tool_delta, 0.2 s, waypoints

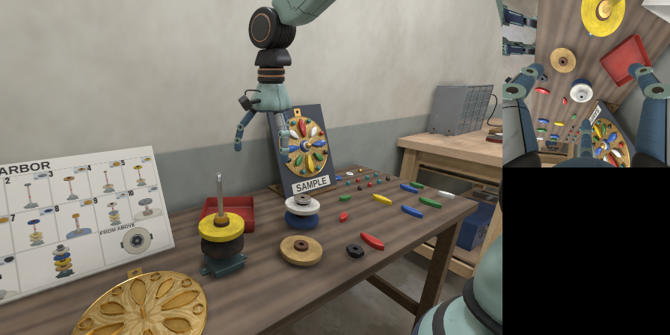R 41 152 583, -1 100 6, -37 -6 93, 135, tips 0 -75 146, 65 38 147, -65 38 146. Base. Camera 440, 0 33 94, 100 1 0

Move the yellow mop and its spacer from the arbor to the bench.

R591461497499500501499t500500500i500500500m501500500 B499500500
